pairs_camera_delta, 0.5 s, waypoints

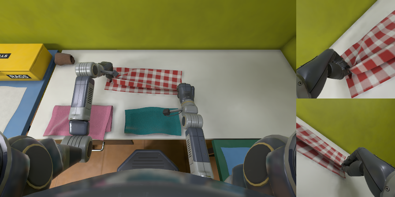R 169 -47 737, 1 -14 99, 2 -99 -14, 0, tips 16 44 124, 21 52 126, 5 48 125, -12 47 121, -28 49 110. L -213 -126 778, 1 42 91, -15 90 -42, 0, tips 14 -37 125, 20 -50 126, 3 -52 126, -13 -48 122, -28 -49 109. Base. Head 0 62. Camera 1440, 0 -47 -88

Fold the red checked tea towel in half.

R: position x=+0 y=+9 z=-1 thumb thumb_x=+2 thumb_y=+25 thumb_z=-12 index index_x=-2 index_y=-18 index_z=-7 middle middle_x=+0 middle_y=-6 middle_z=-3 ring ring_x=+0 ring_y=+0 ring_z=+0 little little_x=+0 little_y=+0 little_z=+0 | L: position x=-3 y=+16 z=+6 rotation rx=-1.6 ry=-0.4 rz=-0.4 thumb thumb_x=+5 thumb_y=-36 thumb_z=-17 index index_x=-1 index_y=+20 index_z=-9 middle middle_x=+1 middle_y=+10 middle_z=-5 ring ring_x=+0 ring_y=-1 ring_z=+0 little little_x=+0 little_y=+0 little_z=+0 | base forward=+0 left=+0 turn_left=+0.0 | head pan=+0.0 tilt=-0.1
